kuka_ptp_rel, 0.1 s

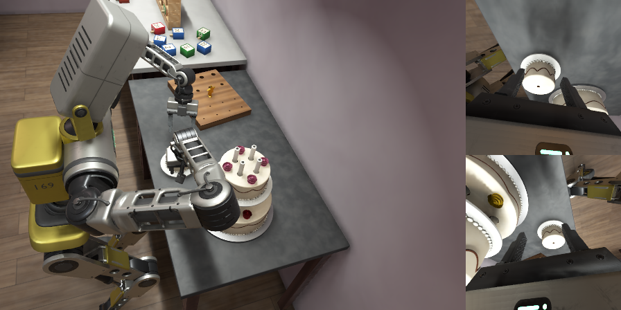R joints 117 26 -110 127 -80 55 16, 313 -8 181, 7 26 -96, -99 15 -3, 72. L joints 103 69 -113 119 -74 69 -64, 352 231 122, -10 -31 -95, 95 -30 0, 72. Torso joints 342. Base. Camera 139 -684 1062, 30 60 -74, 95 -29 14

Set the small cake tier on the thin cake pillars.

R: PTP_REL {A1 -1.42, A2 -4.31, A3 -0.20, A4 -1.90, A5 -2.79, A6 -1.39, A7 5.89}
